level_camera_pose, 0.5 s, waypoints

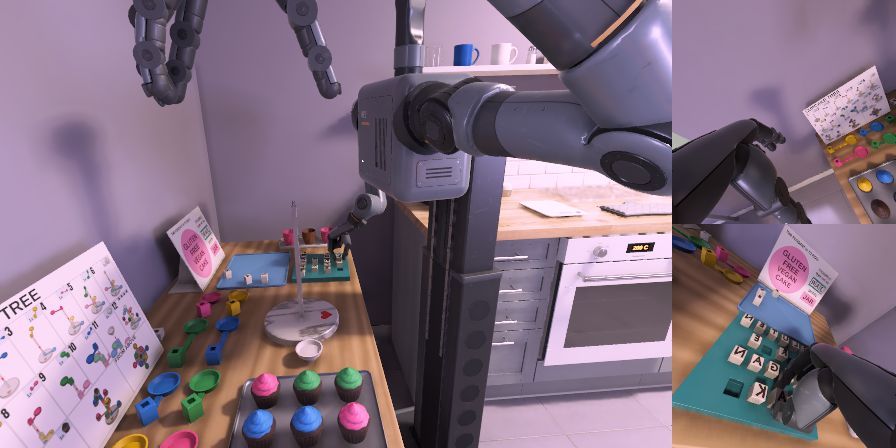R -5 504 1154, 0 100 0, -97 0 24, 6, tips 17 30 123, 25 60 125, 6 45 64, -14 43 56. L -63 -22 281, 0 100 0, 97 0 23, 96, tips 17 13 122, 29 -106 123, 6 -107 125, -18 -107 121. Base. Camera 549, -1 31 95, 100 3 0
R499626539500600500403500524006t500500500i500500500m500500500r500500500 L484494320500600500597500523096t500500500i500500500m500500500r500500500 B500500500

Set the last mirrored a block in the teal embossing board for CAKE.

R499627539500600500403500524000t502511497i499488496
